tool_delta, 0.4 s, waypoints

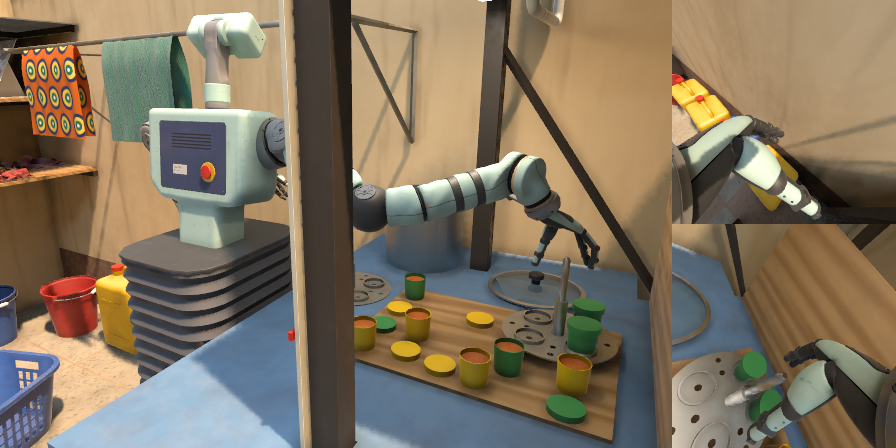R 438 346 871, 1 100 -1, 100 -1 -8, 81, tips 13 -11 103, 18 89 104, 4 90 105. L -168 369 1624, 71 70 9, 45 -36 -82, 81, tips 13 10 103, 18 -89 104, 3 -90 105. Base. Camera 1298, -1 29 96, 100 2 0

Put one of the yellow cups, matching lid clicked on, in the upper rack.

R559470555501501467500t500500500i501500500m499500500 L500500500t500500500 B500500500
